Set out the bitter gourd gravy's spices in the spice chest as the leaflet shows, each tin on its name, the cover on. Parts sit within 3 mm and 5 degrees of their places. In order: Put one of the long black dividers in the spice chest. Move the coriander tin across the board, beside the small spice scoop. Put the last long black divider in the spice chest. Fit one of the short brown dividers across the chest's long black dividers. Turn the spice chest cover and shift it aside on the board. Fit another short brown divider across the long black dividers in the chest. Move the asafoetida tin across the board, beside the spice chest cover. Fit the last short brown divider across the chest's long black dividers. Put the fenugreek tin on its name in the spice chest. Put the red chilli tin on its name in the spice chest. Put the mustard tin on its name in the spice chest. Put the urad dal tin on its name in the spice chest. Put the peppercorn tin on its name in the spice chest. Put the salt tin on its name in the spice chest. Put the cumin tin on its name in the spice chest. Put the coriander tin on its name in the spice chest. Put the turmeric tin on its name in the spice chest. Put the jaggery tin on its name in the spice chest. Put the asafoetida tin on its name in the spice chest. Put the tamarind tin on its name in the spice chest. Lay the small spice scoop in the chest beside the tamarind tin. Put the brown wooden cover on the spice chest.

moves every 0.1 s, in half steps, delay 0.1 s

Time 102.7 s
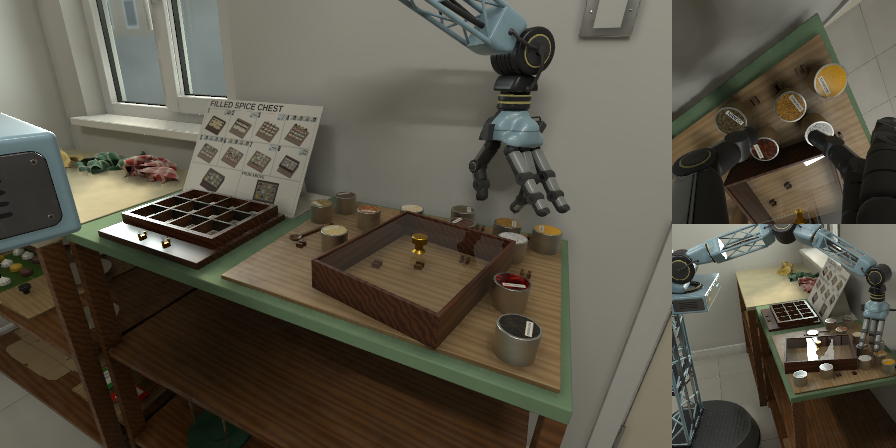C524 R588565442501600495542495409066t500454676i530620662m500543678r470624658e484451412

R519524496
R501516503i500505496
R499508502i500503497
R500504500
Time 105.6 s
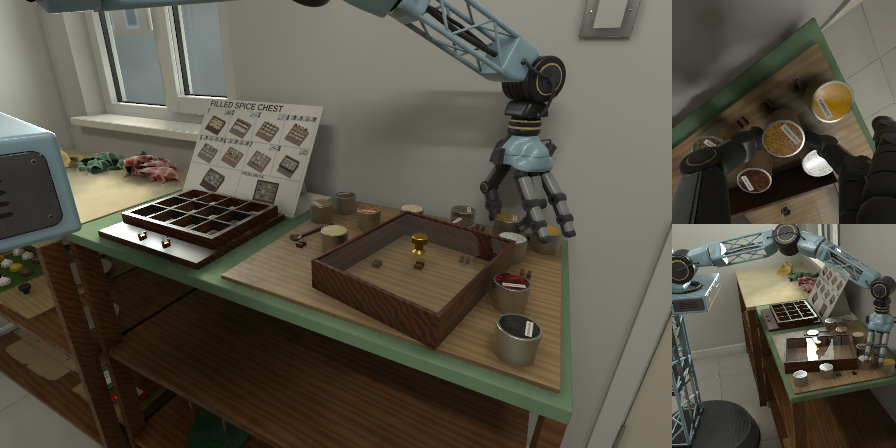C524 R592573442501600497543496410048t500462675i530613666m500534677r470609669e490460410

R444418493500462500500i500492505
R419430491500444500500i500492505e429388515
R400454490499430502500i500492505
R391476488499422502500i500492505r500502498
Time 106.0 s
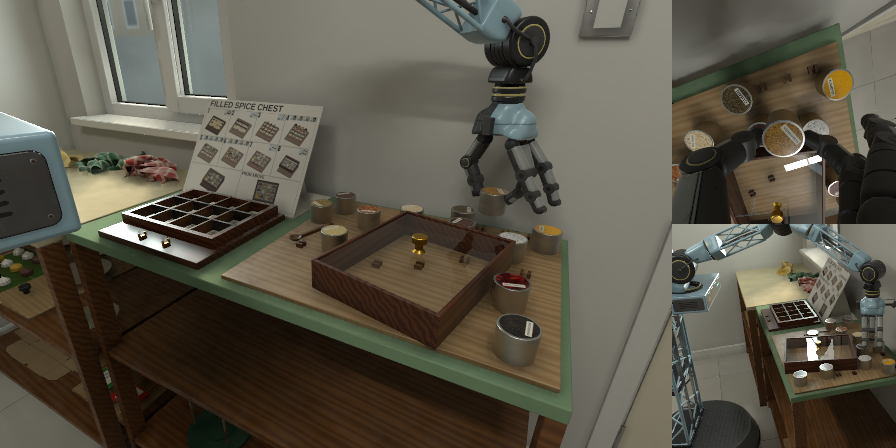C524 R580559441503600498568497427048t500462675i530605671m500534677r470606672e480443411

R387492488499420502500
R387496488499420502500
R386498492499420502500
R389498496498422503500
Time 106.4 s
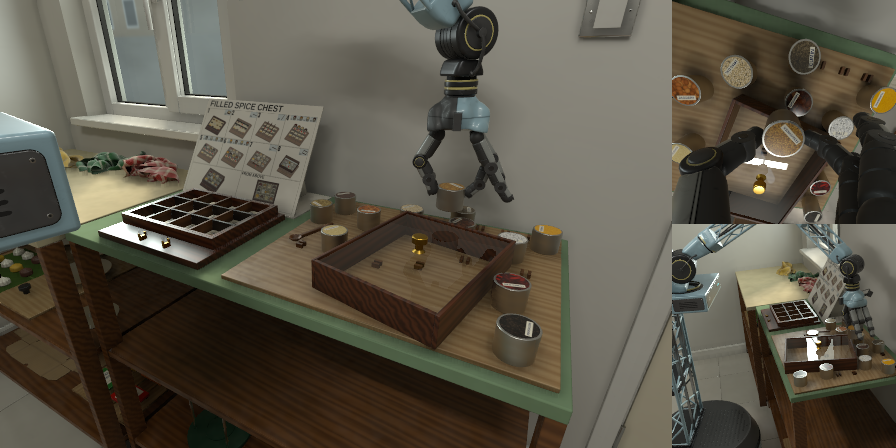C524 R553558438504600500599496485048t500462675i530598675m500534677r470602674e465417407

R391498503498422503500
R393498507499420502500e462446474
R394498512499420502500
R393498518499422502500
